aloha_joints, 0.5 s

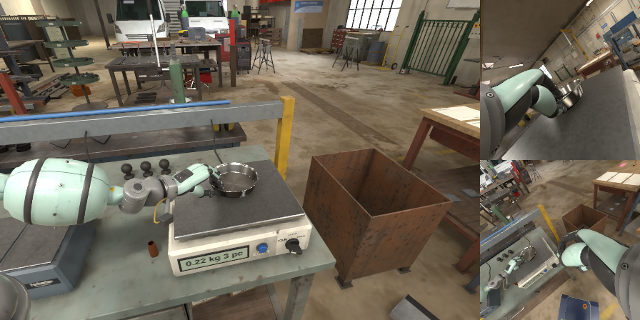R joints 101 45 -45 116 -77 91 -79, 409 -83 536, -18 72 -67, 96 -2 -28, 0, tips 33 78 95, 29 110 121, 6 40 64, -10 38 59. L joints 64 93 -92 125 -37 -22 119, 508 368 167, 59 -16 -79, -77 18 -61, 3, tips 16 -38 124, 21 -57 126, 4 -56 125, -12 -61 121. Torso joints 492. Camera 125 48 579, 71 45 -54, 53 -85 -1
[1.119, 1.620, -1.614, 2.178, -0.653, -0.383, 2.076, 0.03, 0.016, -0.038, 0.124, 0.021, -0.057, 0.126, 0.004, -0.056, 0.125, -0.012, -0.061, 0.121, 1.760, 0.794, -0.791, 2.026, -1.351, 1.583, -1.381, 0.00, 0.033, 0.078, 0.095, 0.029, 0.110, 0.121, 0.006, 0.040, 0.064, -0.010, 0.038, 0.059, 0.492]

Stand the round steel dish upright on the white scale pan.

[1.117, 1.619, -1.616, 2.176, -0.665, -0.384, 2.087, 0.28, 0.015, -0.026, 0.124, 0.021, -0.067, 0.125, 0.004, -0.067, 0.125, -0.012, -0.073, 0.122, 1.760, 0.794, -0.791, 2.026, -1.351, 1.583, -1.380, 0.00, 0.033, 0.078, 0.094, 0.029, 0.110, 0.121, 0.006, 0.041, 0.064, -0.010, 0.038, 0.059, 0.492]
